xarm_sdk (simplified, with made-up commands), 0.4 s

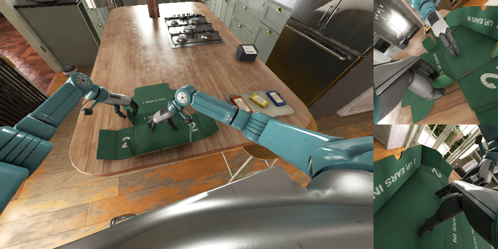R 473 -29 935, 2 3 -100, 21 98 3, 96, tips 16 -10 123, 21 104 125, 4 104 125. L 577 113 973, 0 0 -100, -10 99 0, 30, tips 15 -24 124, 21 -69 125, 4 -69 125. Base. Head -18 55. Camera 99 -23 1475, 55 -18 -82, -31 -95 0
right.set_servo_cartesian([473.0, -29.2, 934.9, 178.2, 1.0, 167.8])
right.set_gripper_position(850)
right.move_thumb(15.9, -9.9, 123.1)
right.move_index(20.9, 103.9, 124.8)
right.move_middle(4.4, 104.2, 125.1)
left.set_servo_cartesian([577.0, 113.3, 973.3, -179.9, -0.1, -174.1])
left.set_gripper_position(266)
left.move_thumb(15.1, -24.4, 124.5)
left.move_index(20.7, -69.4, 125.4)
left.move_middle(4.2, -69.4, 125.3)
base.move(0.0, 0.0, 0.0)
head.move(-18.1, 54.9)

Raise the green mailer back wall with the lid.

right.set_servo_cartesian([469.7, -33.3, 917.1, 181.3, 0.0, 167.9])
right.move_thumb(17.9, -19.4, 119.1)
right.move_index(20.9, 103.8, 125.2)
right.move_middle(3.2, 113.1, 125.1)
left.set_servo_cartesian([578.5, 113.4, 972.0, -180.0, -0.2, -174.1])
left.set_gripper_position(170)
left.move_thumb(15.1, -29.5, 124.5)
left.move_index(20.7, -64.4, 125.4)
left.move_middle(4.2, -64.4, 125.3)
base.move(0.1, -0.1, 0.0)
